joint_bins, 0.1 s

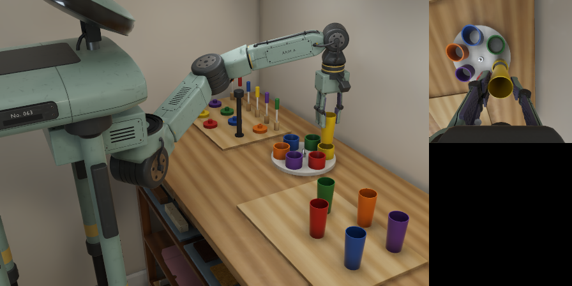R joints -39 109 82 68 -105 -104 -113, 823 29 144, 0 0 -100, 99 -17 0, 40. Torso joints 611. Base. Camera -38 -1025 747, 37 81 -45, 90 -43 -3

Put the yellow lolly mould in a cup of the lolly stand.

127 125 129 131 130 131 127 80 128 128 128 128
